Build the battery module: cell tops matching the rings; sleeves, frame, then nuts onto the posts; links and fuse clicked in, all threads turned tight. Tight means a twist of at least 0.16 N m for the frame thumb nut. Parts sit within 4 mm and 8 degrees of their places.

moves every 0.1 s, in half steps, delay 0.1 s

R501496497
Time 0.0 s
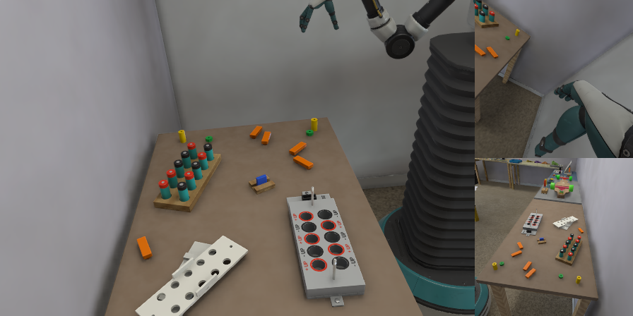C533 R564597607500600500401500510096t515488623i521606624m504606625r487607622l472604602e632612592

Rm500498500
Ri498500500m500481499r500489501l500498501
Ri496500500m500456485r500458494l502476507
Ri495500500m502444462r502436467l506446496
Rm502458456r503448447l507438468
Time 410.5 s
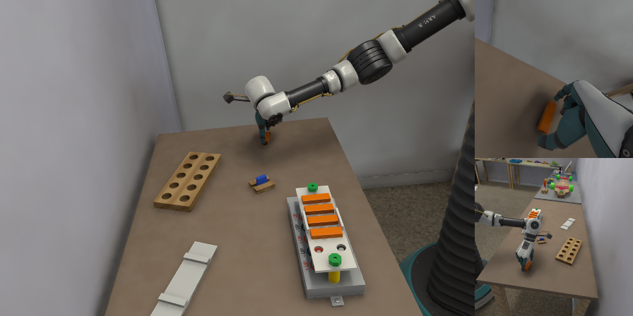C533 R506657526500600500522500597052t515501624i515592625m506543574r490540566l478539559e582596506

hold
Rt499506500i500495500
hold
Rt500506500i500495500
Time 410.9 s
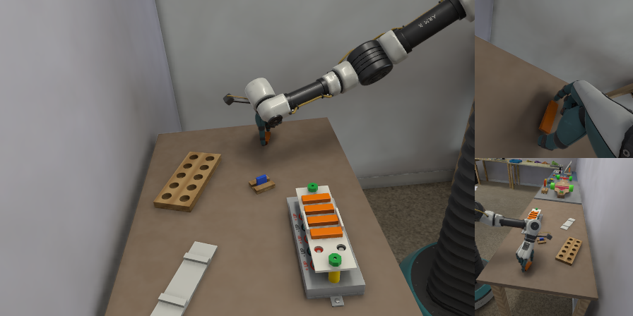C533 R506658526500600500522500597050t515502624i515591625m506543574r490540566l478539559e581596506

Rt500505500i500495500
Rt500505500i500495500
Ri500495500
Ri500497500
Rt501510500i501490500m500500498r500501498l501500498
R504496501t501517499i501484499m500500497r500500497
Rt502518499i502483499m500500497l501500497
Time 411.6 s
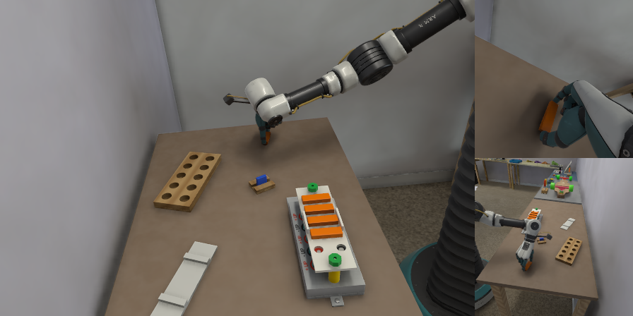C533 R506658526500600500522500597040t515509624i515585625m506543574r490540566l479539559e581596506

Rt501519498i501482498m500500497r500500497
Rm500500497r500500497l501500498
Ri501482498m500500497l500500498
Rm500500497r500500497l500500498
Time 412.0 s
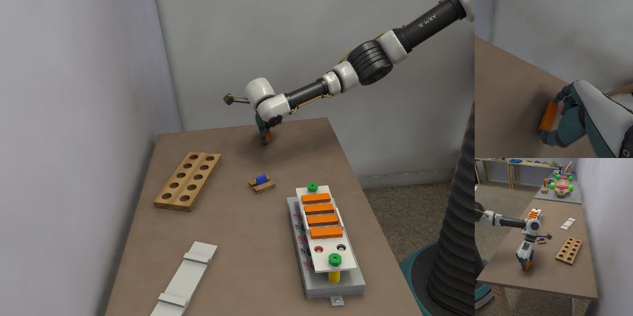C533 R506658526500600500522500597039t515510624i514584625m506543569r490540561l479539555e581596505

hold
Rm500500497r500501497l500501498
hold
hold
R506498500m500501498r500501498l500501498
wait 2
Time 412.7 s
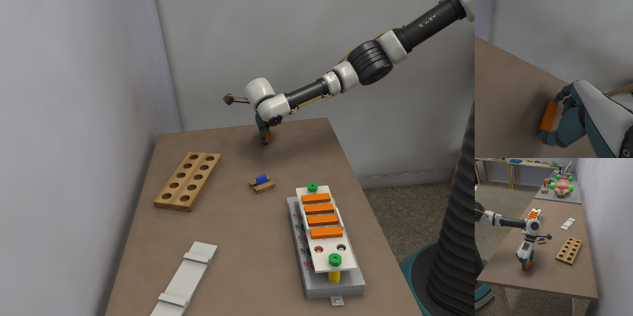C533 R506658526500600500522500597039t515510624i515584625m507544564r490541557l478541552e581596506

Rm500501499r499502499l500501500
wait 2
R506482498
R505464496502498499500
R495434485501490502500
R487416473501482502500
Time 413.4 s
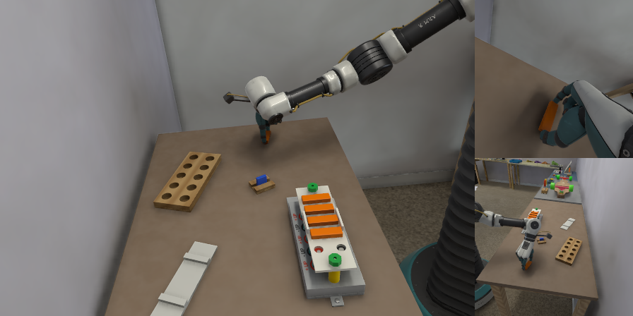C533 R506655526500600500522500598039t515510624i515584625m506545563r490543556l478542551e582596508

R477422455500470500500
R471444442500464500500
R468466433500458500500
R467478431500458500500
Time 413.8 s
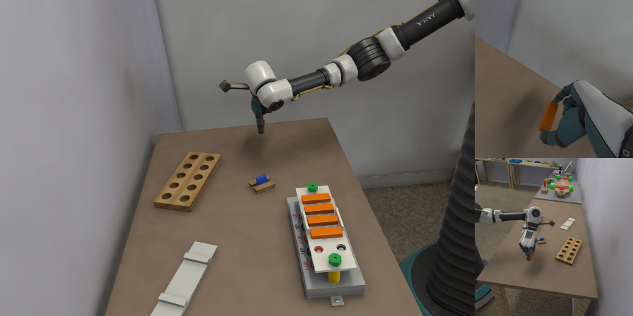C533 R502642518500600500505500600039t515510624i515584625m506545563r490543556l478542551e581594509

R470486432500458500500
R471490429500458500500
R476490430500458500500
R478490425500460500500
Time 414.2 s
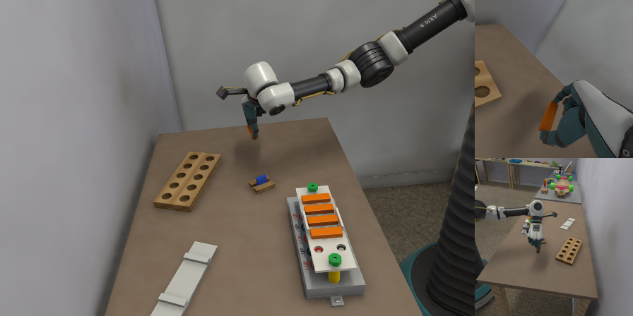C533 R495639505500600500476500597039t515510624i515584625m506545563r490543556l478542551e580595500

R482488424499460503500
R485490421499458503500
R490490417499458503500
R495490413500458500500
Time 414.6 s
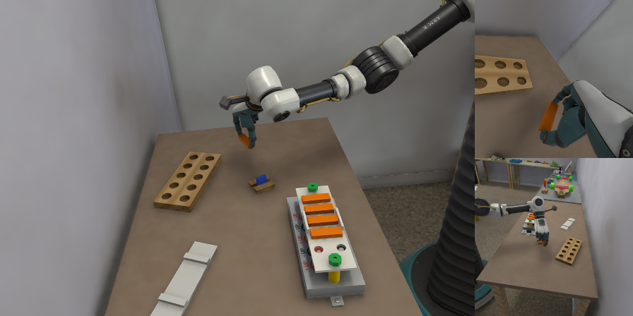C533 R490638489500600500450500586039t515510624i515584625m506545563r490543556l478542551e581596492

R501486405500458500500
R508488401500458500500
R518488393498460501500
R526488391498460501500
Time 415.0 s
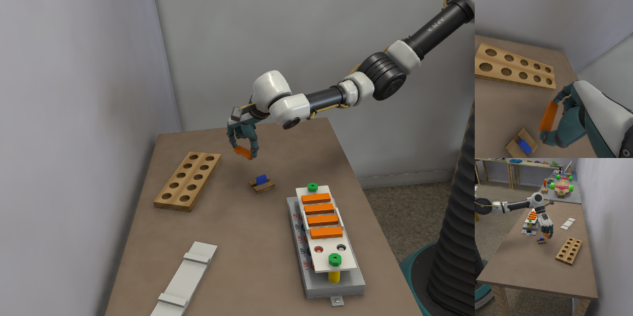C533 R489637471500600500427500569039t515510624i515584625m506545563r490543556l478542551e583598484

R534486388498462501500
R540488389500464500500
R547488391500468500500
R551490391500470500500
